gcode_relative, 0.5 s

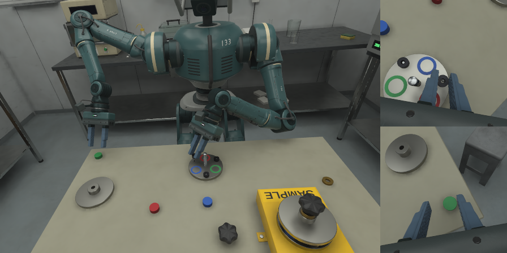R 321 -451 60, 59 -12 -80, -22 -98 -1, 45. L 395 -79 50, 41 -45 -79, -74 -67 1, 18. Base. Camera 952 -55 552, -82 -5 -57, 0 100 -8

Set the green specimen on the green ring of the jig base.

T1 G91 G1 X8.7 Y-9.9 Z-33.5
T2 G91 G1 X-0.4 Y-4.4 Z-16.7 A0.0 B0.0 C0.0 S8.5
